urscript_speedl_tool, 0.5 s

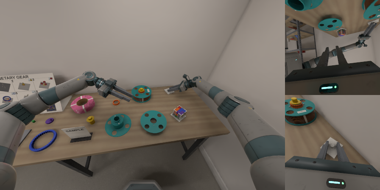R 270 582 740, -63 64 44, 57 0 82, 34. L -80 398 427, 90 37 -24, 26 1 97, 30. Base. Head 0 41. Camera 606, 0 66 75, 100 0 0

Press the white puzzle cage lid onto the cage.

speedl(in_tool([0.000, 0.000, -0.001, 0.00, 0.00, 0.00]), a=5) # right
rq_move(232) # right
speedl(in_tool([0.001, 0.000, 0.000, 0.00, 0.00, 0.00]), a=5) # left
rq_move(48) # left
set_base([0.000, 0.000, 0.000])
set_head([0.00, 0.00])
